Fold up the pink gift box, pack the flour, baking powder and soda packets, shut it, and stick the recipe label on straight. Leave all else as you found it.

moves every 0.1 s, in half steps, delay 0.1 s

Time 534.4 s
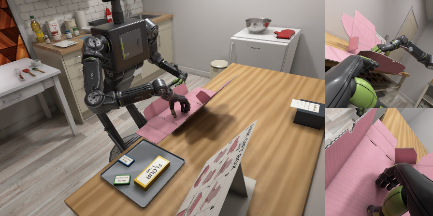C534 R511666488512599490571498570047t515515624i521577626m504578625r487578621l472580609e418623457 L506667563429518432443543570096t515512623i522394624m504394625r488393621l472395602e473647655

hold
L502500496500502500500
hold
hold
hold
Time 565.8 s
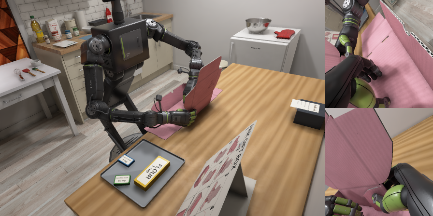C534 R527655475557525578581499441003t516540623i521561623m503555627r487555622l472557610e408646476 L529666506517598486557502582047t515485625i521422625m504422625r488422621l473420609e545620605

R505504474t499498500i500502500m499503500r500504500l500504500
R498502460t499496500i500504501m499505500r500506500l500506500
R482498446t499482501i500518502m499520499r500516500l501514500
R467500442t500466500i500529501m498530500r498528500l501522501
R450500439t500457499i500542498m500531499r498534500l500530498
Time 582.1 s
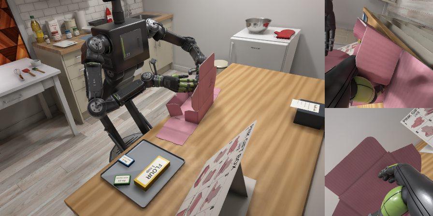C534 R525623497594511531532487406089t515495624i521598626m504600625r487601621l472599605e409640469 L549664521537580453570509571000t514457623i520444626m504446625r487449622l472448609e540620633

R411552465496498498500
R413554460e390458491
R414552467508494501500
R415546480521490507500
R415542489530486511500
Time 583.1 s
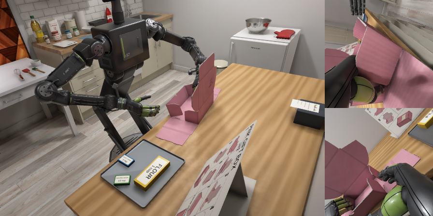C534 R476648486587509548546516413089t515495624i521598626m504599625r488600621l472599605e360608464 L549664521537580453570509571000t514457623i520444626m504446625r487449622l472448609e540620633

R422550488530484511500
R434560486526486509500
R457572483519492506500
R483584479
R509564475502498501500
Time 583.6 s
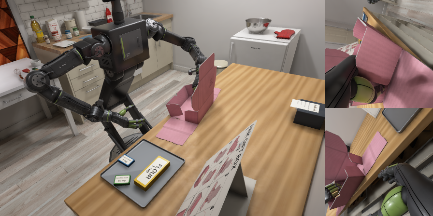C534 R456663483580504560553541426089t515495624i521598626m504599625r488599621l472599605e357597463 L549664521537580453570509571000t514457623i520444626m504446625r487449622l472448609e540620633

R527524473
R537498470
R537492470
R527494479
R513496490
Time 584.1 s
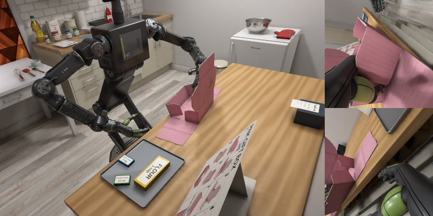C534 R462671476580503561554542427089t515495624i521598626m504599625r488599621l472599605e360607464 L549664521537580454570509571000t514457623i520444626m504446625r487449622l472449609e540620633

Lt506471485l502501500
hold
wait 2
R501498503
R502496505
hold
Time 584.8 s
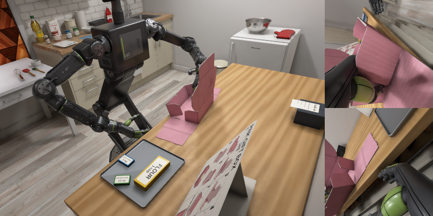C534 R463670475580503560554542427089t515495624i521598626m504599625r488599621l472599605e360607463 L549664521537580453570509571000t514457623i520444626m504446625r487449622l473448609e540620633

hold
R497494503
R477468518 L500510504
R461438535 L500502504
R476412535498502499500
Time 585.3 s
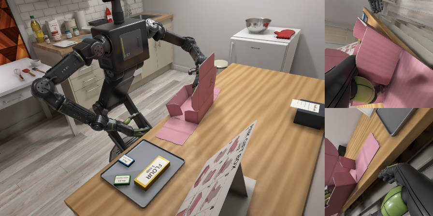C534 R461667476580503560554542427089t515495624i521598626m504599625r488599621l472599605e359603463 L549664521537580454570509571000t515457623i520444626m504446625r487449622l473448609e540620633

R508400527493502497500
R543410532484506491500 L498502504
R569434541477510488500
R581448544473512488500 L496502505501504503500
R583452545472512490500e523598508 L493502506501508503500l500501499
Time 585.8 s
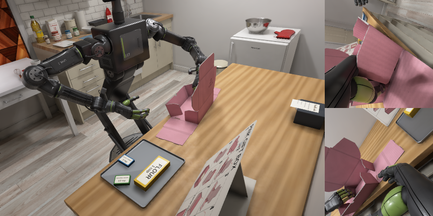C534 R466646485583506556551531420089t515495624i521598626m504599625r488599621l472599605e358592461 L549664521537581454570508571000t515457623i520444626m504446625r487449622l473448609e540620633

R584454548470512489500e542610508 L490502507501510503500
R589454550468512488500 L488502508501510503500
R589454550470512489500 L488504508502510501500l499500500
R591454551470512489500 L488504508502512501500
R591456551470512489500 L490502507501510503500
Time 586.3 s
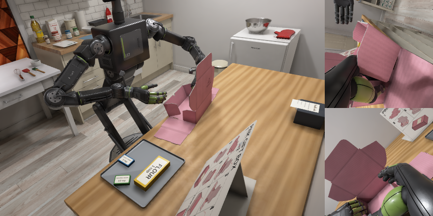C534 R491633497589510544544503410089t515495624i521598626m504599625r488599621l472599605e371623465 L547664523533581451575509565000t515457623i520444626m504447625r487450622l473449609e540620634

R591456551474510491500 L493504506501506503500
R592460554484508493500 L494510504r500503499l501501500
R594468554493504497500 L495518502
R593472556 L495526502
R592472554 L497532503e500504496
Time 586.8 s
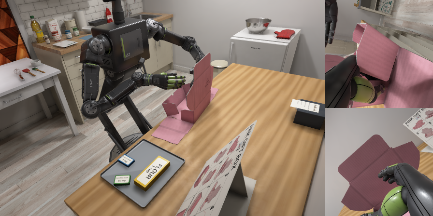C534 R516623511593510535536483409089t515495624i521598626m504599625r488599621l472599605e405644474 L546664523531580449578509562000t515457623i520444626m504447625r487450622l472450609e540620634

R565482537 L497534503t505471485i499522490r501505498
R527492514
L495532502507502503500
hold
R500500496
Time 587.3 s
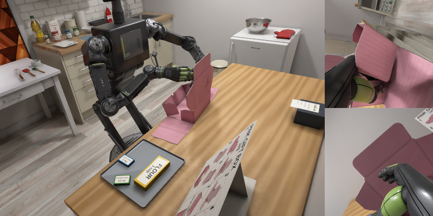C534 R530619520593511535537482409089t515495624i521598626m504599625r488599621l472599605e423647480 L546664523531580448578509562000t514457623i522444626m504447625r487450622l472449609e541619634

hold
R502500496
R501502492
hold
hold
hold
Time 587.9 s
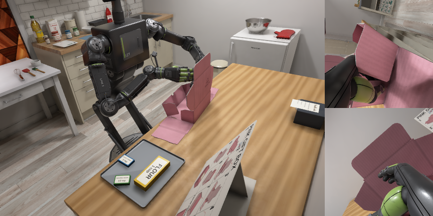C534 R530619519593510535537482409089t515495624i521598626m504599625r488599621l472599605e422647480 L546664523531580448578509562000t515457623i522444626m504447625r487450622l472450609e541619634

R516500488500494500500
R532500477500486500500
R541500472500482500500
R540498474502484501500
R541496472504492502500
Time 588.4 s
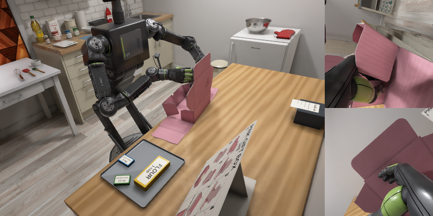C534 R535619516590510543544482412089t515495624i521598626m504599625r488599621l472599605e424643475 L546664523531580448578509562000t515457623i522444626m504447625r487450622l472450609e541619634

R542496470507496505500
R543498471510498507500
R544502469510500507500
R545506472511502505500
R536508472509500504500r499502500
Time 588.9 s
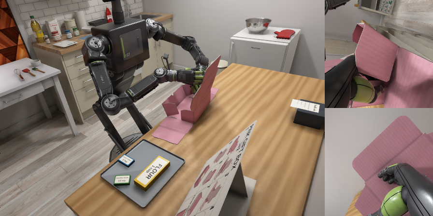C534 R546619509587511548549490413089t515495624i521598626m504598625r488598622l472599605e430637471 L546664523531580448578509562000t515457623i522444626m504447625r487450622l472450609e541619634

R482506481500500500500
R424504489489500495500r499503500
R393506490485500494500
R397506490487500494500
R437504494491500496500
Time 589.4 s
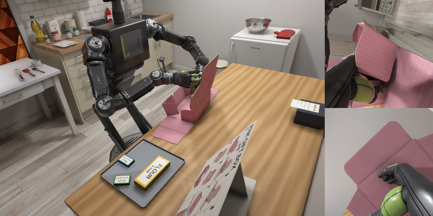C534 R537620505588511547548487413089t515495624i521598626m504598625r487600622l472599605e419637468 L546664523531580448578509561000t515457623i522444626m504447625r487450622l472450609e541619634

Rr501499500
R498500499
hold
R496502494499500502500
R471512467497500507500
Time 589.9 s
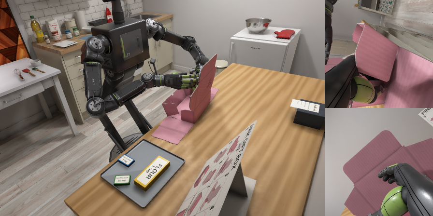C534 R529621504588512546548483414089t515495624i521598626m504598625r488599622l472599605e411638467 L546664523531580448578509562000t515457623i522444626m504447625r487450622l472450609e541619634

R444526438493502512500
R434534421491504516500
R437534420490502518500
R441536420490500518500
R447542422490498518500
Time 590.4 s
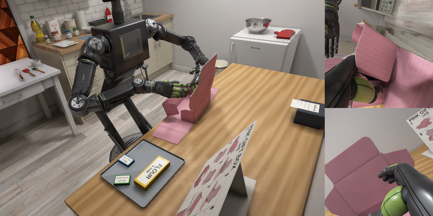C534 R515628489587524543548482414089t515495624i521598626m504598625r488599622l472599605e394627459 L546664523531580448578509562000t515457623i522444626m504447625r487450622l472450609e541619634

R455556428495484517500e441430481
R466570433499468517500e462438483
R476576435500460515500e481472494
R486576442502456514500e502524510
R508564447510454513500e535556515
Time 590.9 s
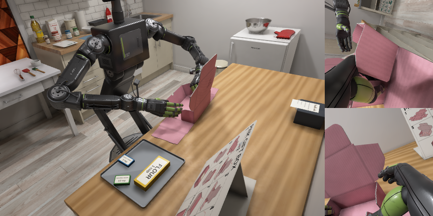C534 R504644470572538558566486426089t515495624i521598626m504598625r488599622l472599605e380612455 L546664523531580448578509562000t515457623i522444626m504447625r487450622l472450609e540619634

R532538451515456505500
R545522457517460501500
R549516463518462499500
R546514470515466500500
R539512480513474499500
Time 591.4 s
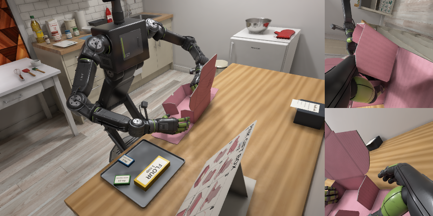C534 R510654459542531585590497457089t515495624i521598626m504598625r488599622l472599605e401625457 L546664523531580448578509562000t515457623i522444626m504447625r487450622l472450609e541619634

R535510485511478500500
R534510493511480500500
R539510530506486501500 L497526503
R542514569502492501500 L497518503
R515510566 L494516504
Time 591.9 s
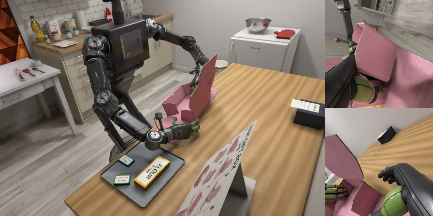C534 R520657459523521595597500476089t515495624i521598626m504598625r488599622l472599605e428625461 L546664523531580448578509562000t515457623i522444626m504447625r487450622l472450609e541619634

R480502541
R462500522500506500500 L495516502505498502500
R464498517500510500500 L495516502505494502500
R471498516500512500500 L495516502503490503500
R476498516501512498500 L497518503503488503500
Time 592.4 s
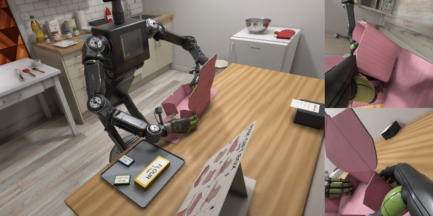C534 R517658470525522594597500474090t515495624i521600625m504599625r488599622l472599605e416630461 L545664523532581450577509563000t515457623i522444626m504447625r487450622l473449609e541619634

R478500516501510498500 L498518504504490502500i497520491r502507497
R480500515502510501500i500498500 L498516504504492502500
R484498511i500497500 L498516504503492503500
R490498507500504500500m501498500 L498518504
Ri499496501 L500526504
